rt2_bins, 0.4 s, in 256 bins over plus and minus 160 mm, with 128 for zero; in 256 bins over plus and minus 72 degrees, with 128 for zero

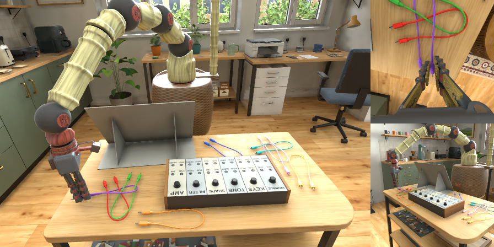R 706 -346 61, -1 0 -100, 95 32 -1, 10. Base. Camera 1210 -8 576, -88 1 -48, 3 100 -4

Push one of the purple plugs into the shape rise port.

0 129 138 189 128 128 159 241 128 128 128
